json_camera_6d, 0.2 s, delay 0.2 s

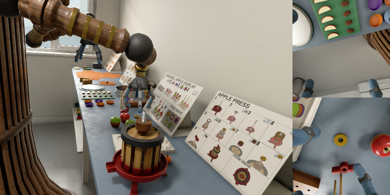R -51 47 1247, -9 96 27, -99 -5 -14, 96, tips 0 -65 179, 146 0 157, 0 50 179, -145 0 158. L -424 -283 1525, -9 96 28, 78 24 -58, 195, tips 0 110 179, 110 0 179, 0 -110 179, -110 0 179. Base. Camera 479, 9 -96 -28
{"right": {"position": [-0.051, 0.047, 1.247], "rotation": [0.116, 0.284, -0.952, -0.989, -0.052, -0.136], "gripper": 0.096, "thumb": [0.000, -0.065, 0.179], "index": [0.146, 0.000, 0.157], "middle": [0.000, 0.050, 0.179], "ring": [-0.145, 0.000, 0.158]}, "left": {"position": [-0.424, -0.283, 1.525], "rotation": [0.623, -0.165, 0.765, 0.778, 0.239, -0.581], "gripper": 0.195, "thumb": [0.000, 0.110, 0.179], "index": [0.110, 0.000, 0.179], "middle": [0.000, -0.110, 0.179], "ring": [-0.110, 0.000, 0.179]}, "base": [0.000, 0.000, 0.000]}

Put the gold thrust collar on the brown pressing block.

{"right": {"position": [-0.052, 0.058, 1.251], "rotation": [0.112, 0.284, -0.952, -0.990, -0.053, -0.132], "gripper": 0.064, "thumb": [0.000, -0.044, 0.177], "index": [0.146, 0.000, 0.158], "middle": [0.000, 0.037, 0.167], "ring": [-0.146, 0.000, 0.157]}, "left": {"position": [-0.424, -0.283, 1.525], "rotation": [0.623, -0.165, 0.765, 0.778, 0.240, -0.581], "gripper": 0.195, "thumb": [0.000, 0.110, 0.179], "index": [0.110, 0.000, 0.179], "middle": [0.000, -0.110, 0.179], "ring": [-0.110, 0.000, 0.179]}, "base": [0.000, 0.000, 0.000]}
